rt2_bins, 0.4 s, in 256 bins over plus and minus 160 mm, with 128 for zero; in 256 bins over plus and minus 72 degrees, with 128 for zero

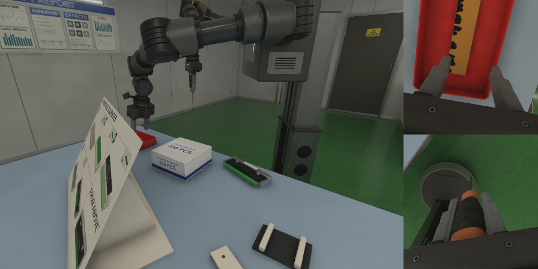R 384 -153 240, 1 0 -100, 35 -94 0, 29. L 612 50 75, 20 -17 -96, -63 -78 1, 54. Base. Camera 315 923 392, 2 -93 -36, -100 -2 0

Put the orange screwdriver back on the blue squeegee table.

0 127 194 116 128 128 130 254 72 121 155 101 111 117 130 128 128 128
